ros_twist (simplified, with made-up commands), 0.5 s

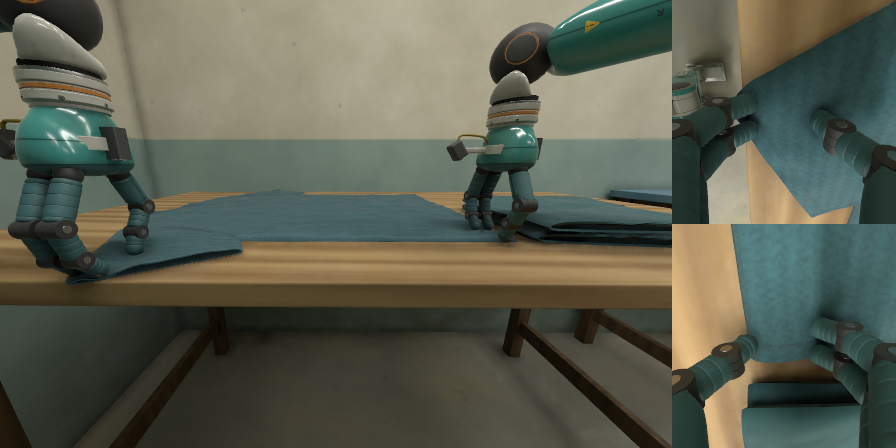R 535 -253 19, 0 -1 -100, 100 0 0, 39, tips 0 -29 146, 12 27 147, -12 27 147. L 425 255 18, 0 0 -100, 100 -1 0, 39, tips 0 29 146, 12 -27 147, -12 -27 147. Base. Head 0 15. Camera 181 0 116, 97 0 -26, 0 -100 0

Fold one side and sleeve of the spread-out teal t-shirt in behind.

right_twist: {linear: {x: -0.001, y: 0.000, z: -0.006}, angular: {x: 0.00, y: 0.00, z: 0.00}}
right_gripper: {position: 0.033}
right_thumb: {thumb_x: 0.000, thumb_y: 0.010, thumb_z: -0.001}
right_index: {index_x: 0.000, index_y: -0.009, index_z: 0.001}
right_middle: {middle_x: 0.000, middle_y: -0.008, middle_z: 0.001}
left_twist: {linear: {x: -0.001, y: 0.000, z: -0.002}, angular: {x: 0.00, y: 0.00, z: 0.00}}
left_gripper: {position: 0.033}
left_thumb: {thumb_x: 0.000, thumb_y: -0.011, thumb_z: -0.001}
left_index: {index_x: 0.000, index_y: 0.008, index_z: -0.001}
left_middle: {middle_x: 0.000, middle_y: 0.008, middle_z: -0.001}
cmd_vel: {linear: {x: 0.000, y: 0.000}, angular: {z: 0.000}}
head: {pan: 0.00, tilt: 0.00}
